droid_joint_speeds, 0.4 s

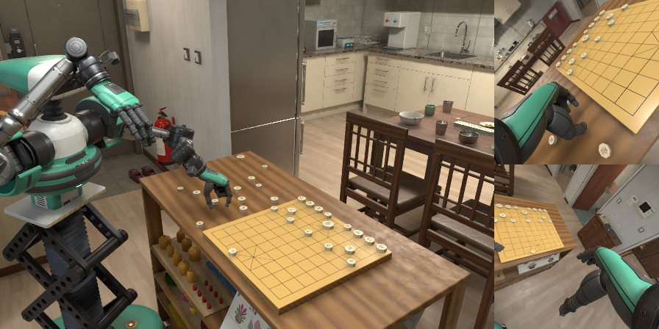R joints 121 46 -64 99 -97 107 -129, 466 -171 428, 0 0 -100, 100 0 0, 96, tips 15 -12 123, 21 106 124, 4 106 125, -13 107 122, -28 104 102. L joints 67 42 -64 111 32 -103 88, 527 166 77, 2 -1 -100, -83 -56 -2, 23, tips 15 -20 125, 15 -73 125, 7 -44 74, -10 -41 66, -21 -39 59. Torso joints 253. Base. Camera 1076 -924 751, -35 85 -40, 93 37 -2

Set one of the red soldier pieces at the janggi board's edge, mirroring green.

[0.01, 0.00, 0.00, 0.00, 0.00, 0.01, 0.00, 0.00, 0.000, 0.000, 0.000, 0.000, 0.000, 0.000, 0.000, 0.000, 0.000, 0.000, 0.000, 0.000, 0.000, 0.000, 0.000, -0.39, 0.77, 0.19, 0.57, 0.11, -0.04, 0.46, 0.76, 0.000, 0.000, 0.000, 0.000, 0.000, 0.000, 0.000, 0.000, 0.000, 0.000, 0.000, 0.000, 0.000, 0.000, 0.000, -0.003, 0.000, 0.000, 0.000]
